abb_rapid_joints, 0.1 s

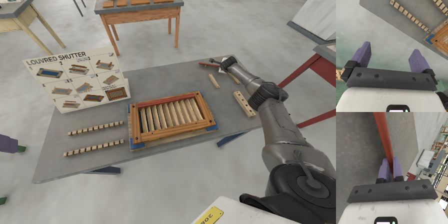R joints 56 59 -59 42 -136 38 -43, 602 -778 20, 50 -56 -66, 44 -49 75, 10. L joints 117 56 -103 102 107 -97 45, 501 324 290, 0 0 -100, 0 -100 0, 94. Torso joints 308. Base. Head -33 60. Camera 216 -36 588, 42 -27 -87, -55 -84 0
T_ROB_R: MoveAbsJ [56.3,58.8,-59.2,41.5,-136.4,38.1,-42.8], vmax, fine, tool0;
T_ROB_R: g_MoveTo 10.1;
T_ROB_L: MoveAbsJ [117.3,56.2,-102.9,101.5,106.8,-96.9,44.8], vmax, fine, tool0;
T_ROB_L: g_MoveTo 94.0;
Set_torso [307.8];
Set_base [0.0,0.0,0.0];
Set_head [-33.0,59.9];

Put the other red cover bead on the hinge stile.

T_ROB_R: MoveAbsJ [55.6,62.7,-59.0,48.8,-136.9,40.6,-40.7], vmax, fine, tool0;
T_ROB_R: g_MoveTo 0.1;
T_ROB_L: MoveAbsJ [117.3,56.2,-102.9,101.6,106.8,-96.9,44.8], vmax, fine, tool0;
Set_base [-0.1,0.0,0.0];
